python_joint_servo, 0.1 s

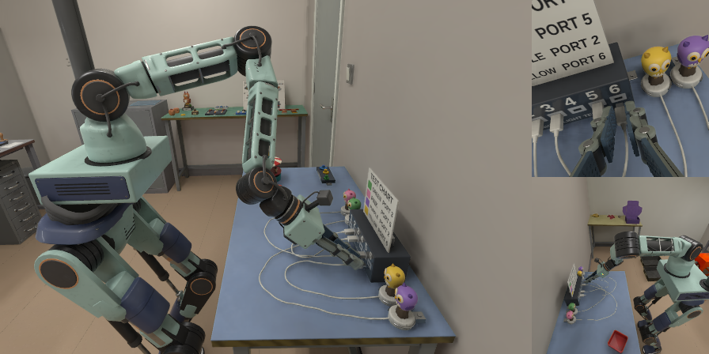R joints -22 74 -48 121 -26 -66 -128, 582 -148 57, 75 -2 -66, -3 -100 0, 15. Torso joints 342. Camera 399 -657 497, -1 91 -42, 100 0 -3
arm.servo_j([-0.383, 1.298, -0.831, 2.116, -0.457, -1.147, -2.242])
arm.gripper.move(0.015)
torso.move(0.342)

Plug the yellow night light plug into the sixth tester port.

arm.servo_j([-0.384, 1.296, -0.833, 2.113, -0.459, -1.142, -2.239])
arm.gripper.move(0.000)
